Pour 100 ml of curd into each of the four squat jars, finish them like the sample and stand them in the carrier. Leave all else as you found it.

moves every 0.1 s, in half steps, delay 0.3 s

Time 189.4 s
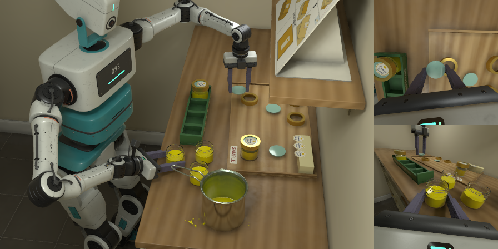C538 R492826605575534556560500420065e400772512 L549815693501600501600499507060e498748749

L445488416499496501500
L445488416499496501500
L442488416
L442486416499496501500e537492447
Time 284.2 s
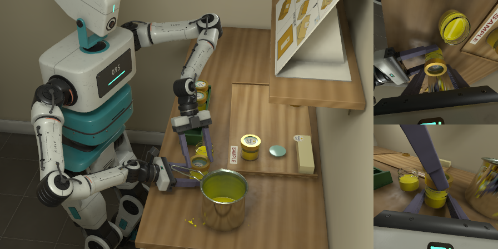C538 R514826581590534527529500404065e405773513 L511811579519585451593501537070e522733680

L497520500501500499500
L499520501e500500494
hold
hold
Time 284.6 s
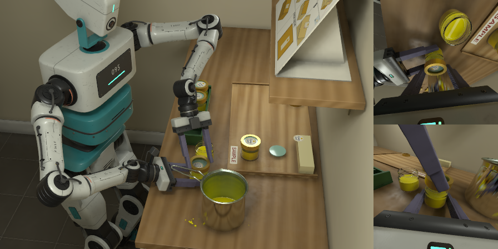C538 R514826581590534527529500404065e405773513 L511813579520585450593500537070e522734680

hold
L500496503
L500484503
L501474501
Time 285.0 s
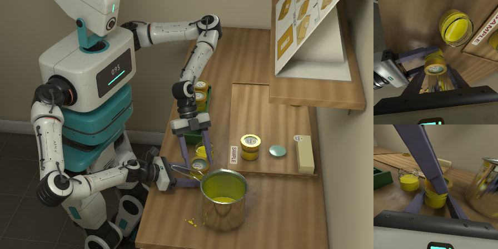C538 R514826581590534527529500404065e405773513 L511813579520584450593500537070e522733680

L501474501
L500484500
hold
hold
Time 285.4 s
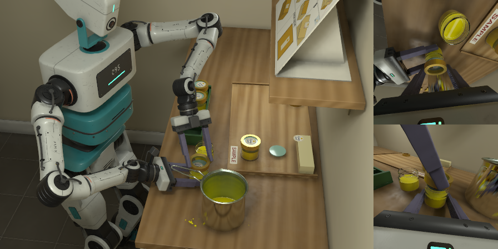C538 R514826581590534527529500404065e405773513 L511808579520585451593500537070e522731681

hold
hold
hold
hold
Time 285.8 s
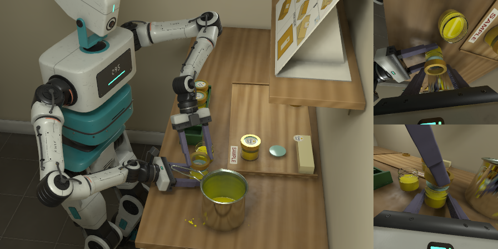C538 R514826581590534527529500404065e405773513 L511808579520585451593500537070e521730681

hold
hold
L500504500493500499500
L500508500487502496500
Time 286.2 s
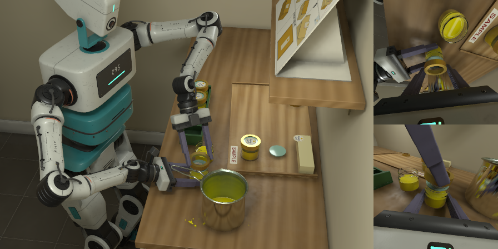C538 R514826581590534527529500404065e405773513 L511808579520585451593500537070e521730681

L500510500484502496500
L500508500486502497500
L500510500491500497500
L500510500
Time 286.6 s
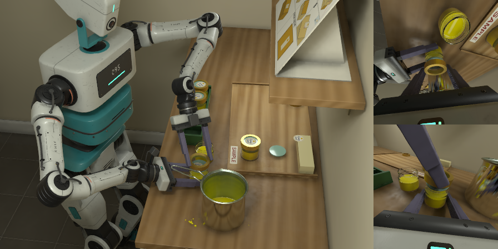C538 R514826581590534527529500404065e405773513 L511810579521580443593501536070e523734684

L499510499500500500500
L499510499
L500510500e498500493
L500510500
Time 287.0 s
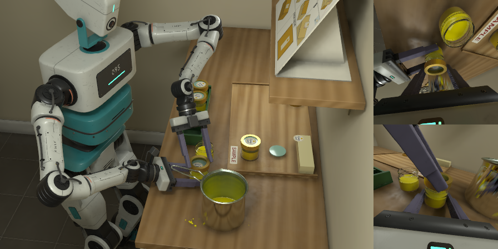C538 R514826581590534527529500404065e405773513 L511812579522578441593501536070e523737685

L500508500
hold
hold
L500504500500500500514
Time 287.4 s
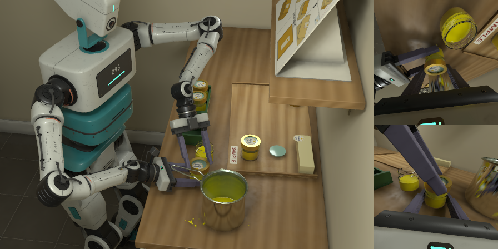C538 R514826581590534527529500404065e405773513 L511813579522578441593501536070e523737685

hold
hold
hold
hold
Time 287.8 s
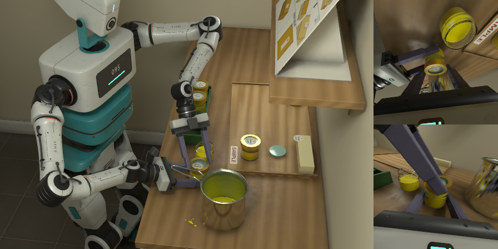C538 R514826581590534527529500404065e405773513 L511813579522578441593501536071e523737685

hold
hold
L501500501506500503500
L501502501513500504500
